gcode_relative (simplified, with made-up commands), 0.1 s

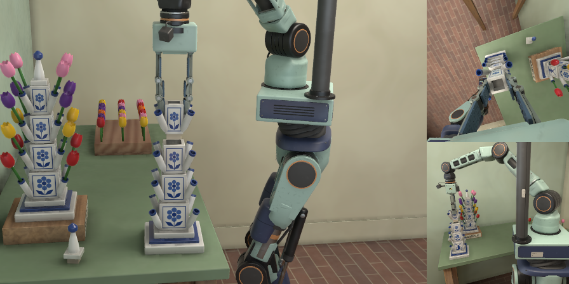R 245 561 345, 0 0 -100, 96 30 0, 41. Base. Camera -75 1792 643, 17 -94 -29, -98 -19 3

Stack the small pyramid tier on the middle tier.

G91 G1 X-0.4 Y-0.2 Z-4.5 A0.0 B0.0 C0.0 S1.5
